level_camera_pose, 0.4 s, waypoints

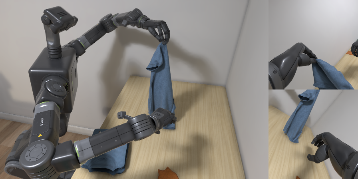R 109 578 630, 26 90 34, 53 -43 73, 43, tips 15 18 125, 21 76 125, 4 76 125, -12 77 122, -27 79 109. L 137 327 935, 46 75 -47, -54 66 52, 0, tips 12 -42 125, 22 -50 126, 7 -53 127, -13 -47 121, -28 -48 109. Base. Camera 791, 0 54 84, 100 1 0
R527645407526590534553457573043t500500500i500500500m500500500r500500500l500500500 L534582484546575453446566552000t500500500i500500500m500500500r500500500l500500500 B500500500

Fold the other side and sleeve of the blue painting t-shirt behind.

R527645408525591534553458573043m500499500 L536575479547571448453571553000t508457477i496523488m498514493l500499500 B501500500
